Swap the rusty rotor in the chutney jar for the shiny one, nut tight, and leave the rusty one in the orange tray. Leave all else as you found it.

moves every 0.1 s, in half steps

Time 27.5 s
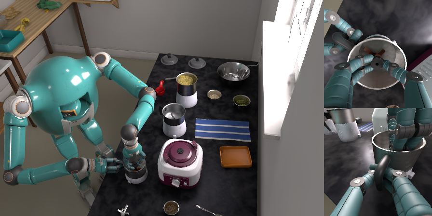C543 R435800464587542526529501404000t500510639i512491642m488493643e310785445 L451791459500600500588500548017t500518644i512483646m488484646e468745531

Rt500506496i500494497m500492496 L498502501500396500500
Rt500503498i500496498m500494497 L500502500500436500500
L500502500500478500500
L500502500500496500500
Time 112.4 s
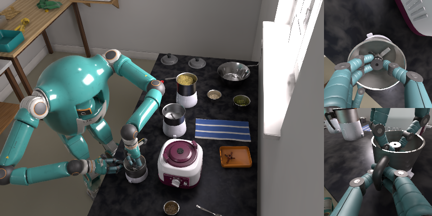C543 R435800463585542531535500406000t500508640i512495643m488494644e312763432 L451791459500600500552500415017t500517644i512483646m488483646e480733528

L497500499498604501500
L498500501500604500500t500477489i500519492m500518493
L497500499500604500500t500478490
L497500499500602500500i500518493m500517493
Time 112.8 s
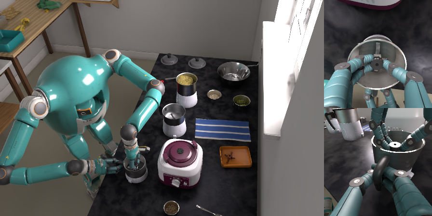C543 R435800463585542531535500406000t500508641i512495643m488494644e312763432 L451791459500600500478500402017t500517644i512483646m488483646e480732528

L498500501498604501500
L498500501498604501500
L498500501500604500500
L498500501500604500500t500479490i500517493m500516493
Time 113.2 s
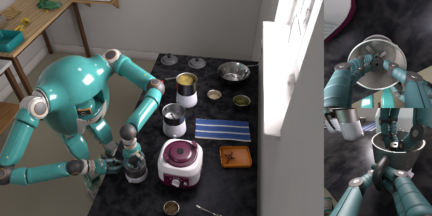C543 R435800463585542531535500406000t500508641i512495643m488494644e312763432 L450791459500600500416500446017t500518644i512483646m488483646e480731528

L500500500498604501500t500479491m500516494
L501500502498602501500
L501500502500604500500
L501500502500606500500
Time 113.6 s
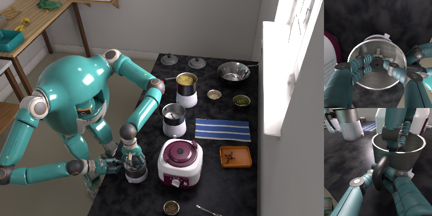C543 R435800463585542531535500406000t500508640i512494643m488494644e312763432 L450791460500600500402500521018t500518644i512483646m488483646e480731528

L501500502501604502500
L501500502501602502500
L503500501500602500500t500480491i500516494m500515494
L503500501498604501500
